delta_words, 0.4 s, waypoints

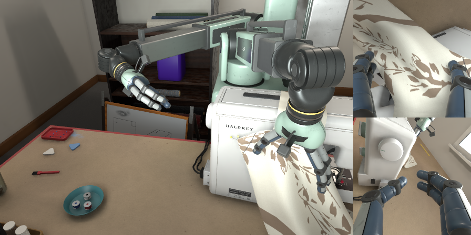R -53 315 629, 70 31 -65, -46 -50 -73, 17, tips 0 -18 146, 12 16 147, -12 16 147. L 228 380 435, 7 98 21, -73 -9 68, 126, tips 0 75 145, 12 -74 147, -12 -74 147. Camera 573, -2 50 87, 100 4 0

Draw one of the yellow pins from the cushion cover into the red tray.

R right 0 open 1t500500500i500500500m500500500 L right 1 away 4
